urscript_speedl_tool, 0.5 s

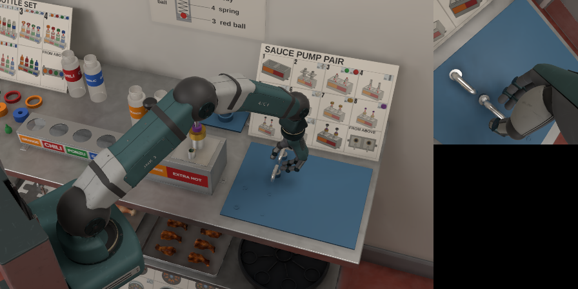R 143 1262 1173, -57 80 19, 76 60 -25, 26, tips 15 26 124, 21 67 125, 4 68 126. Base. Camera 1350, -2 71 70, 100 3 0

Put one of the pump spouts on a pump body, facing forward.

speedl(in_tool([0.000, 0.031, 0.057, 0.00, -0.01, -0.01]), a=5)
rq_move(208)
set_thumb([0.000, 0.010, 0.000])
set_index([0.000, -0.007, 0.000])
set_middle([0.000, -0.012, -0.002])
set_base([0.000, 0.000, 0.000])
